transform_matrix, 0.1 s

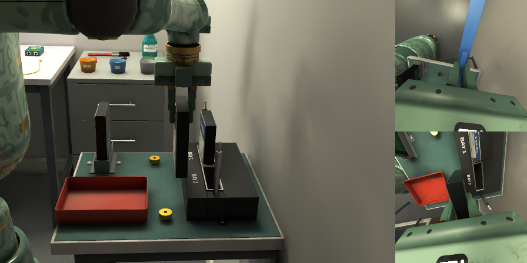R 484 -63 1027, 1 -1 -100, 100 0 1, 26. L 529 325 1061, -1 1 -100, 100 0 -1, 11. Base. Camera 417 -915 1356, 11 91 -39, 99 -10 5
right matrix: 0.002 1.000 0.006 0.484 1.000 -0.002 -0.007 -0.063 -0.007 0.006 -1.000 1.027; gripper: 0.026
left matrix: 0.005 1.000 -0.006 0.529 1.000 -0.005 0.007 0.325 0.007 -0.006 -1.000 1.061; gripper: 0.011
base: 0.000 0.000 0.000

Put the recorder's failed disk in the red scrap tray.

right matrix: 0.003 1.000 0.000 0.432 1.000 -0.003 -0.007 -0.066 -0.007 0.000 -1.000 1.019; gripper: 0.000
left matrix: 0.005 1.000 -0.006 0.529 1.000 -0.005 0.008 0.325 0.008 -0.006 -1.000 1.061; gripper: 0.000
